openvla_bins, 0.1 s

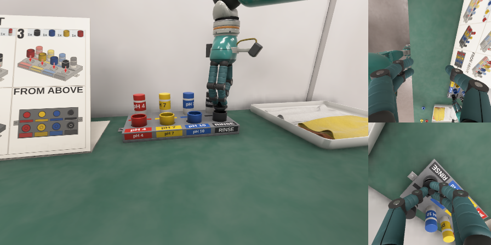R 96 -61 456, 0 94 34, -54 29 -79, 2, tips 0 -10 145, 12 8 147, -12 10 146. L -299 -183 57, -1 94 34, -20 -34 92, 64, tips 0 41 145, 12 -40 147, -12 -40 147. Base. Head -12 20. Camera 999, 0 -94 -34

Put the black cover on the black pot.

128 129 128 128 128 128 0 128 128 128 128 128 128 128 128 128 128 128 128 128 128 128 131 128 128 128 128 128 128 128 128 128 128 128 128 128 128
